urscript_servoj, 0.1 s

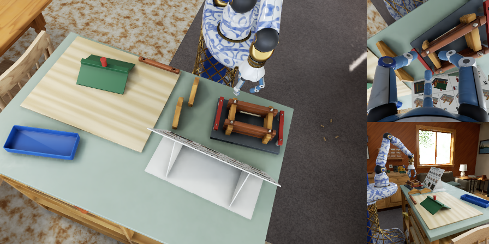R joints -10 13 -10 118 2 51 -17, 429 4 170, -4 -1 -100, 96 28 -4, 50, tips 0 -33 147, 29 17 147, -29 17 147. Torso joints 572. Base. Camera 1101 -265 1022, -51 5 -86, -3 100 7
servoj([-0.1725, 0.2297, -0.1710, 2.0583, 0.0338, 0.8988, -0.2981])
rq_move(165)
set_thumb([0.000, -0.033, 0.147])
set_index([0.029, 0.017, 0.147])
set_middle([-0.029, 0.017, 0.147])
set_torso([0.572])
set_base([0.000, 0.000, 0.0000])

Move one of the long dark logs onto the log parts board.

servoj([-0.2359, 0.2991, -0.1680, 2.0136, 0.0615, 0.8772, -0.0733])
set_index([0.028, 0.017, 0.147])
set_middle([-0.028, 0.017, 0.147])
